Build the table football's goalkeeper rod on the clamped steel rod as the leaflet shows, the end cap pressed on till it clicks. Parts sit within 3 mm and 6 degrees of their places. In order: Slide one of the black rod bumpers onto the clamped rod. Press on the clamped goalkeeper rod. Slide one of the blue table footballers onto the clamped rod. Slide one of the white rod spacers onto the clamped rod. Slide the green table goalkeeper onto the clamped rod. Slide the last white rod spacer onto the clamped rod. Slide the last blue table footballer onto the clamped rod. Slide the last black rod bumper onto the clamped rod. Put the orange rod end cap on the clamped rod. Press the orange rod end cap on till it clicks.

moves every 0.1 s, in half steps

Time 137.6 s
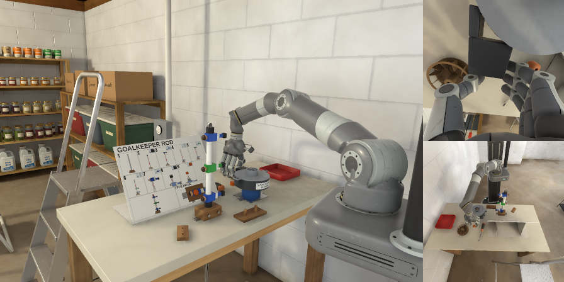C513 R529622608496600503432499426039t500468675i530530678m500530678r470531679e572527519

R497526501
R497526501
R500528500
R500528500
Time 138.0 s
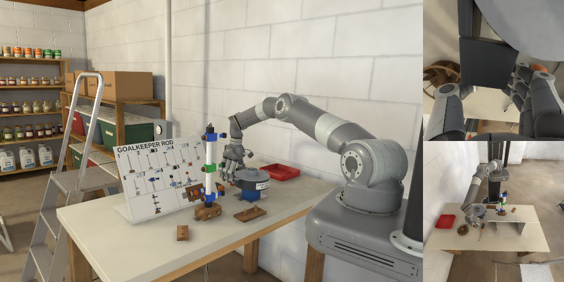C513 R528628608496600503432499426039t500468676i530530678m500530678r470531679e571531520

R499528502
R497524501
R498514499
hold
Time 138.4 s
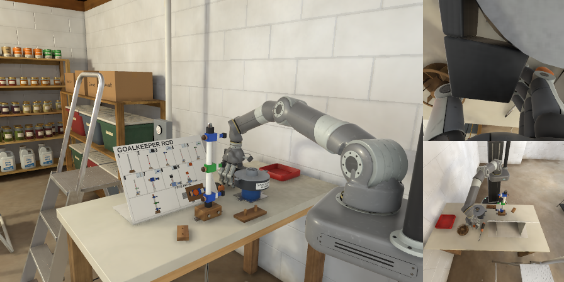C513 R528632608496600503432499427039t500468676i530530678m500530678r470531679e571534521

hold
Rt500509500i500493501m500492501r500491500
Rt500503499i500500501m500499500r500498499
Rt500510497i500495499m500495499r500494498
R502502501t500518494i500490497m500491497r500490497
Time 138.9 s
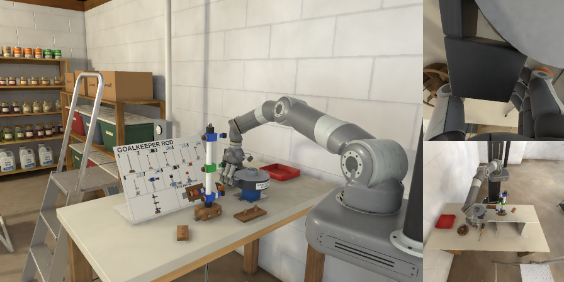C513 R528632608496600503432499427030t500473675i530527678m500526678r470526678e571534521

Rt500523491i500487496m500487496r500487496
Rt500518493m500489497r500490497
R498490499t500514495i500493499m500485496r500493499
R498472499m500481495
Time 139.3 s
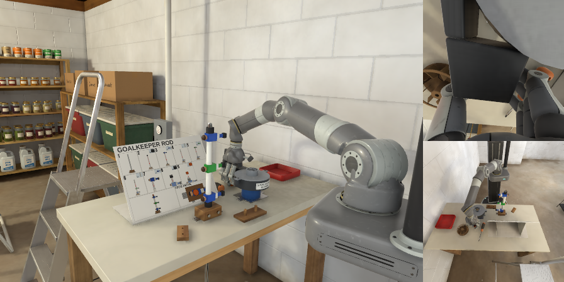C513 R528631608496600503432499427021t500485672i530514674m500528679r470513674e571533520

R486450497i500497500m500479494r500497500
R465434490500498500500t500510497m500478494
R452424481500494500500t500509497m500479494r500499500
R449418469500494500500t500508498i500500501m500483495r500500501
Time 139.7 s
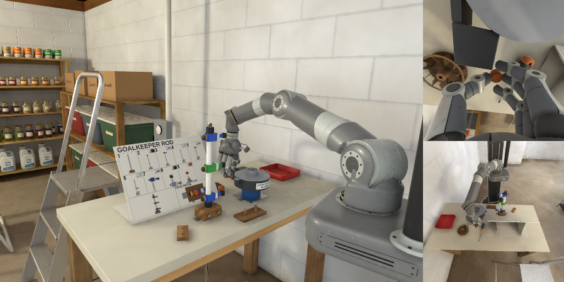C513 R521618606495600503434499425021t500484673i530512675m500527679r470511674e568526518

R466414458498496499500t500507498i500502501m500485496r500501501
R488412451t500506499r500502501
R506410449500498500500t500504499i500503501m500487496r500503501
R513410445t500502499i500503501r500504501
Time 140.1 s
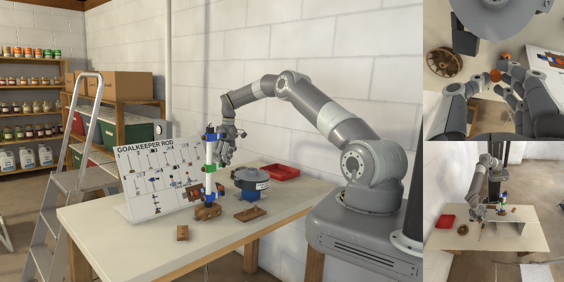C513 R518599596495600503436500424022t500482675i530514676m500527679r470512676e569508510

R508412441498500499500t500502499i500504501m500489497r500504501
R497416437t500501500i500503501m500490498r500503501
R487418436t500503499m500489497
R481420436498502499500t500505498r500500501e511444453
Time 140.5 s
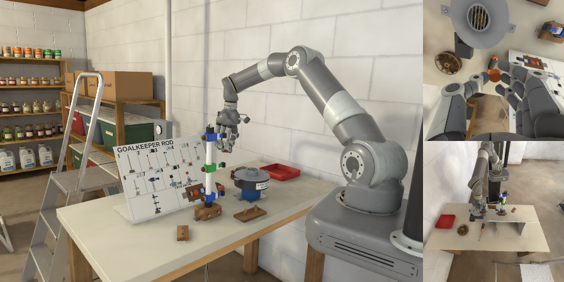C513 R518580583495600503436500423022t500479675i530517677m500525679r470516677e573490499

R477420434t500506498e508450454
R477422434i500499500r500499500
R475422434
R477420434498502499500
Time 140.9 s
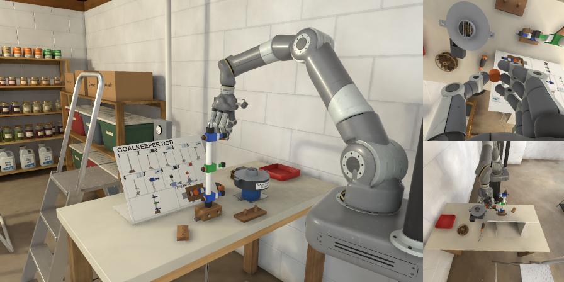C513 R513562568495600503435500424022t500479675i530517677m500524679r470515677e575479487

R478422432t500505499
R478424432i500501500m500491497
R476426430498502499500r500501500
R477428428t500504499m500492498
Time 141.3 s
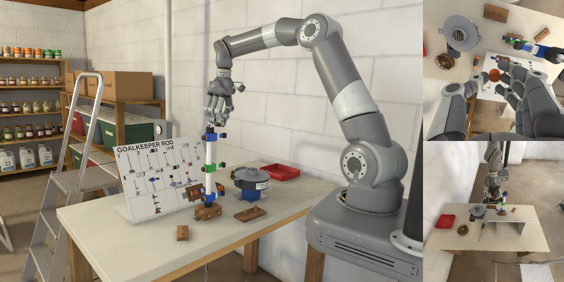C513 R508545553495600503434499425022t500479676i530517677m500524678r470515677e576471476

R475430427
R472430424498502499500
R473442422
R473456422t500504499i500501501
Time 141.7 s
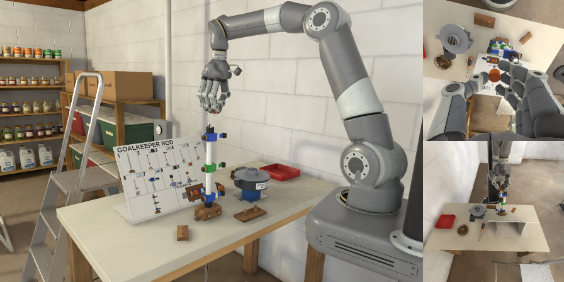C513 R502531536496600503433499426022t500479676i530517677m500524679r470516677e577466466

R476474430
R482492449i500501500r500501500
R488502468t500504499m500493498
R493504483t500503499
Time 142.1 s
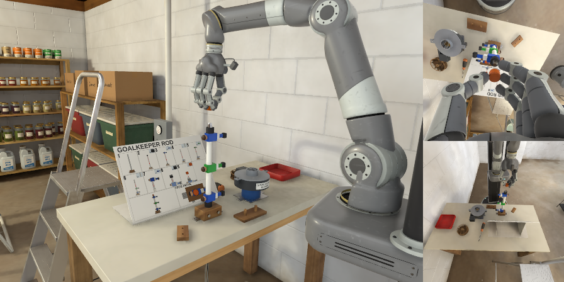C513 R498528524496600503433499426023t500478676i530518677m500524679r470517677e577464460

R497504490
R499502497t500504498
hold
Rt500505498i500499500r500499500
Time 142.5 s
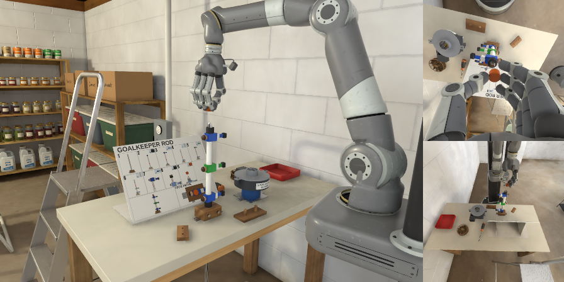C513 R498528523496600502433499426023t500478676i530518677m500524679r470517677e578464460

Rt500506498m500492498
Rt500507498i500498500m500491498r500498500
hold
R501508503m500491497
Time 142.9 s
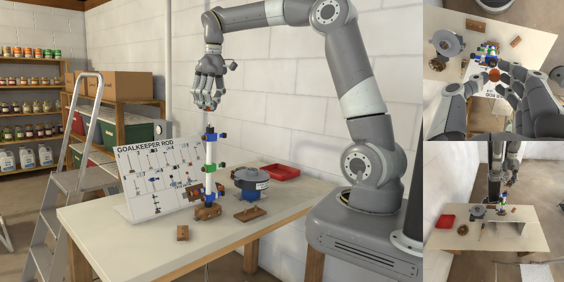C513 R498528523496600502433499426022t500479676i530517677m500524679r470516677e578464460

R505522504t500505498m500492497
R504532506t500504499i500501500r500501500
R503536503t500503499i500502500m500493498r500502500
R502534501t500502499
